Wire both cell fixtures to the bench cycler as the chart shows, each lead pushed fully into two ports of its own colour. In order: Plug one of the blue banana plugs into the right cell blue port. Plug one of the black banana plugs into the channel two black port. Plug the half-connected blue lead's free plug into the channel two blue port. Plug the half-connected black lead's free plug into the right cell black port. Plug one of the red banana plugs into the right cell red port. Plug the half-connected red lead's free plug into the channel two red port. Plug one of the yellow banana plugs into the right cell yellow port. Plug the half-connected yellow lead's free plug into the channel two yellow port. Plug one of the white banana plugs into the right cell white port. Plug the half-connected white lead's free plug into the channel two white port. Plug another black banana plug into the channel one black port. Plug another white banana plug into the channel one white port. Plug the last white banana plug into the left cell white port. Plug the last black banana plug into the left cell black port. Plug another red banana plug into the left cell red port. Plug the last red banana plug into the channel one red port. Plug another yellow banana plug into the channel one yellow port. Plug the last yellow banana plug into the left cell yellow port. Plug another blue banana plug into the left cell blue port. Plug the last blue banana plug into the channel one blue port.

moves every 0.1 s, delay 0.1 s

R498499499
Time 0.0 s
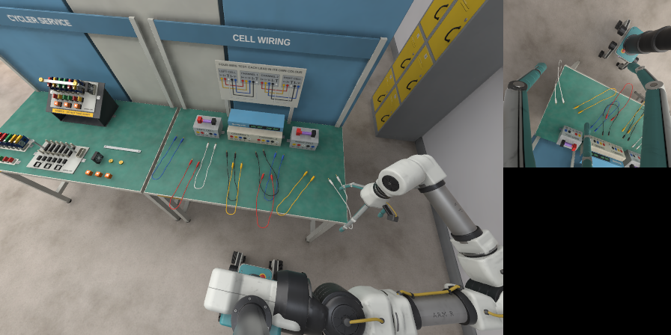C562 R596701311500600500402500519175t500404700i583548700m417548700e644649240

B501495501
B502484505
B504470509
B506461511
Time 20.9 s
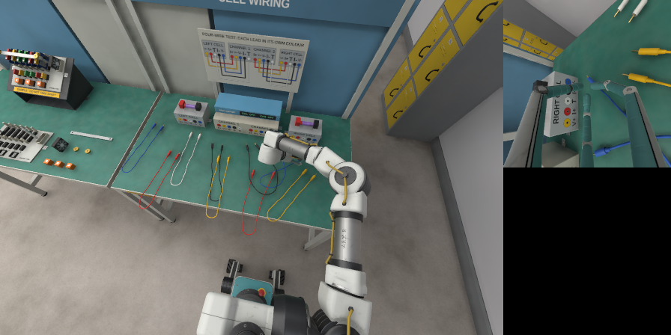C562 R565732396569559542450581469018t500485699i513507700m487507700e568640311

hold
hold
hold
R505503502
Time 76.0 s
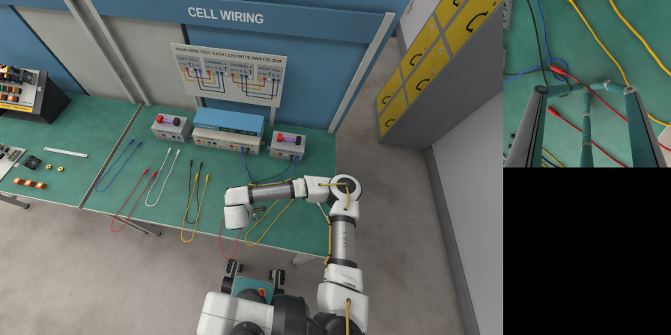C562 R495743326514590540470543415017t500485699i513506698m487506698e571662313

Ri500503502m499502502
Rt500503500i499502501m501501501
Rt500505500i497500501m503500501
Rt500505500i496500501m504499501
Rt500505500i496500501
Rt500505500i496500501m504500501
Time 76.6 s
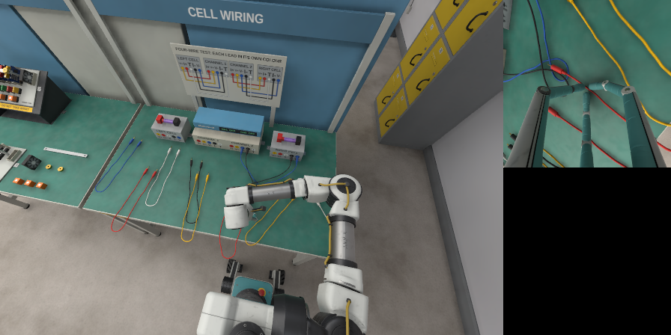C562 R495743326514591540470542415009t500489699i510504699m490504699e571662312

Rt500505500i496499500m504499500
Rt500505500i496499500m504499500
Ri496499500m504499500
Rt500506499i496499500m504499500
Rt500507499i495499500m505499500
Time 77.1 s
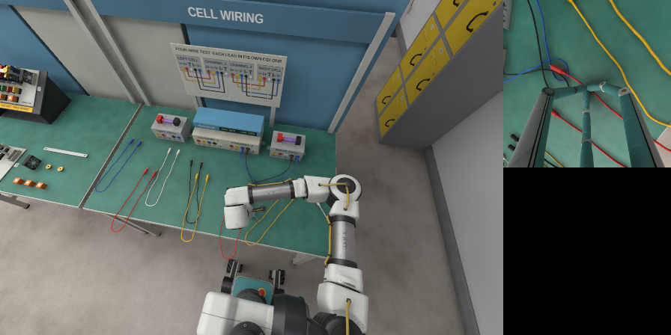C562 R495743326514590540470543415000t500495701i506502700m494502700e571662312

hold
Ri494498500m506498500
R499502499i493498499m507497499
R497502493i493497499
R495503486t500510497i492497497m508497497
R493502480499499500500t500512495i489496495m511496495e492502501
R492502477t500513495e490501502
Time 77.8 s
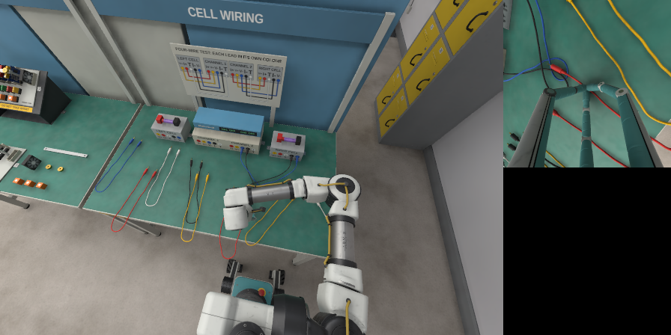C562 R494743324514590541470543415000t500494702i505501701m495501701e570662312

R491501477e489502502
R491502477
R492501476
R492501476500499500500
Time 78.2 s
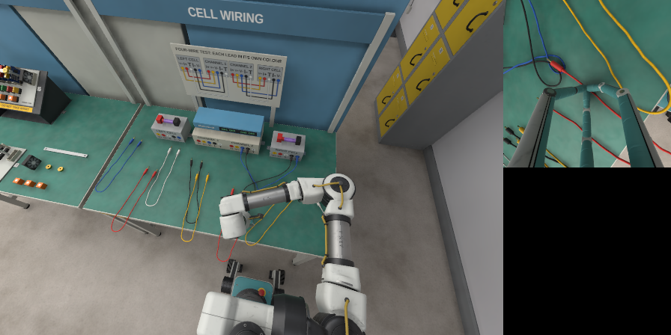C562 R492744318513591540471542414000t500495701i505501700m496501700e566662313

R492501477
R492501478e485497503
R493501484e488494502
Re494494501
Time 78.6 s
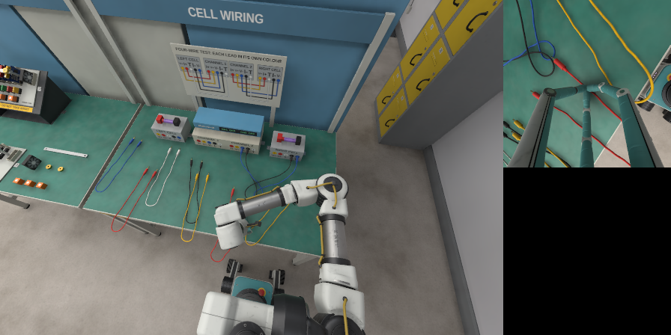C562 R489744310513590541471543414000t500495701i505501700m496502700e561664314

R498501496
hold
hold
Rt500510496i492496497m508496497
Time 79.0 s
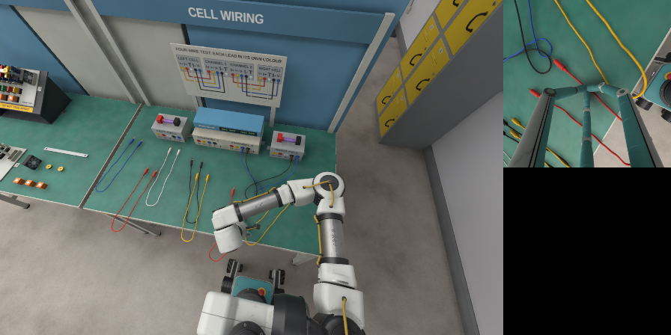C562 R489744309513590541471543414000t500495701i504502700m496502700e559662315

R499501497t500502497i499500498m501500498
R498499496t500493498i506505499m494505499
R498495494t500490499i508506500m492506500
R497484491t500492500i508506501m492506501e494478502
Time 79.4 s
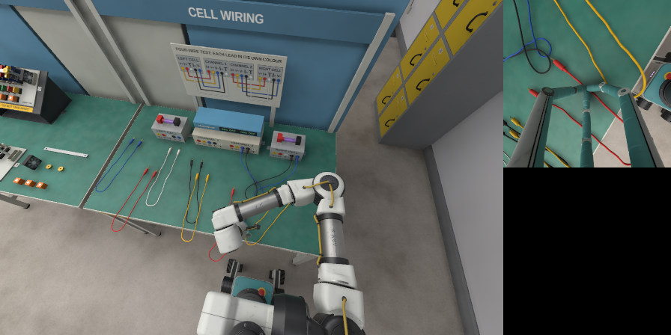C562 R489744308513590541471543414000t500494700i505502699m495502699e559662315

R497475491e492467502
R504471504504500498500i502501500e494456500
R512474521509502496500m500499500e500452498
R522477538513503494500i499499500m501499500e505454495
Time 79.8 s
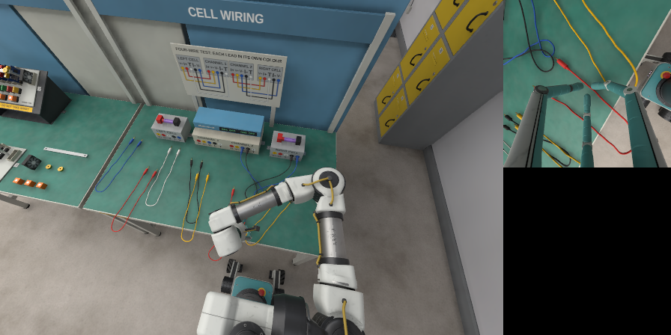C562 R489737306513590541472543415019t500485699i514508700m486508700e556653315

R526479547515504493500
R527479551516503493500
R528480553517503493500
R528480553517503493500
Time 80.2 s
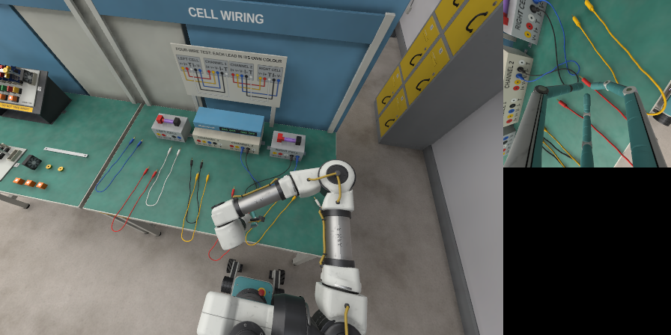C562 R497730322521581555472559424018t500485699i513507700m487507700e559640314

R528480553517504493500e511481494
R528480553517504494500e511482494
R527481550516504494500e510484495
R519487534511502495500
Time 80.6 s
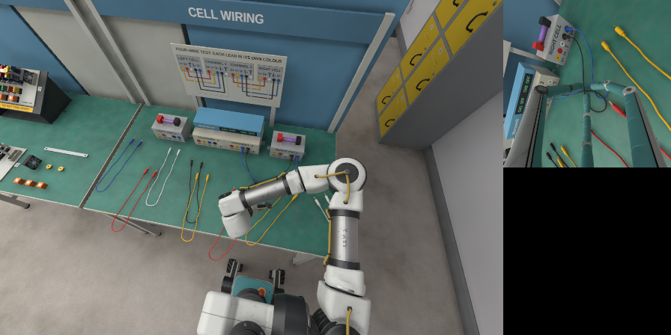C562 R506723339528569567474572436017t500485699i513507700m487507700e563633312

R509492518
hold
hold
hold
